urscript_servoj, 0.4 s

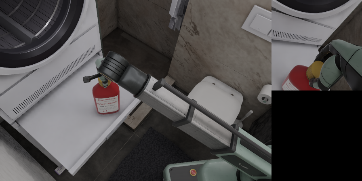R joints -62 115 154 138 -26 -90 46, 444 592 252, -3 4 -100, 98 18 -2, 38, tips 14 22 124, 21 74 125, 4 76 125, -12 69 122. Torso joints 520. Camera -44 553 951, 52 -10 -85, -12 -99 4
servoj([-1.0767, 2.0131, 0.154, 0.138, -0.4503, -1.5639, 0.8085])
rq_move(153)
set_thumb([0.014, 0.022, 0.124])
set_index([0.021, 0.074, 0.125])
set_middle([0.004, 0.076, 0.125])
set_ring([-0.012, 0.069, 0.122])
set_torso([0.520])

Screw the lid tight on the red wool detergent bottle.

servoj([-1.1034, 1.9790, 0.162, 0.147, -0.5536, -1.6774, 1.0641])
rq_move(192)
set_thumb([0.020, 0.063, 0.107])
set_index([0.020, 0.047, 0.117])
set_middle([0.004, 0.060, 0.121])
set_ring([-0.012, 0.062, 0.120])
set_torso([0.519])
